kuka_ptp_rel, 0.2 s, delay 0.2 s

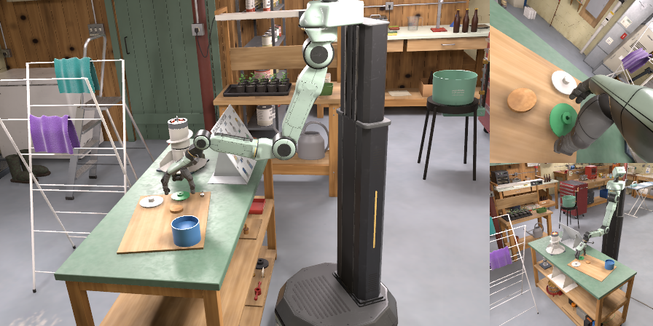R joints 21 15 88 -4 -67 6, 650 -211 50, 0 0 -100, 89 -45 0, 98, tips 19 -2 148, 31 114 150, 8 115 150, -13 48 80. Torso joints 704. Base. Camera 888 1737 982, -25 -89 -39, -95 30 -7

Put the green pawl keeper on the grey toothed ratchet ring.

PTP_REL {A1 -0.01, A2 -0.07, A3 -0.83, A4 -0.04, A5 0.90, A6 0.08}
GRIP(87.3)
SET_thumb({thumb_x 0.1, thumb_y 1.6, thumb_z 0.5})
SET_index({index_x 0.0, index_y 1.0, index_z 0.0})
